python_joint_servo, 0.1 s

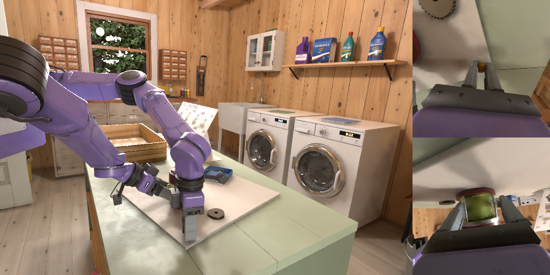R joints 100 -14 50 89 10 53 -76, 492 203 51, 66 49 -56, -60 80 0, 79. L joints 94 8 59 64 86 77 49, 578 45 26, 0 0 -100, 34 -94 0, 20. Torso joints 684. Base. Camera 651 -466 394, -7 97 -23, 100 8 4
right.servo_j([1.741, -0.245, 0.864, 1.555, 0.169, 0.920, -1.332])
right.gripper.move(0.079)
left.servo_j([1.645, 0.148, 1.033, 1.118, 1.508, 1.346, 0.853])
left.gripper.move(0.020)
torso.move(0.684)
base.move(0.000, 0.000, 0.000)

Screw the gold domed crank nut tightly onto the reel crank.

right.servo_j([1.741, -0.245, 0.864, 1.554, 0.170, 0.919, -1.333])
right.gripper.move(0.070)
left.servo_j([1.707, 0.171, 1.045, 1.168, 1.516, 1.390, 0.857])
left.gripper.move(0.000)
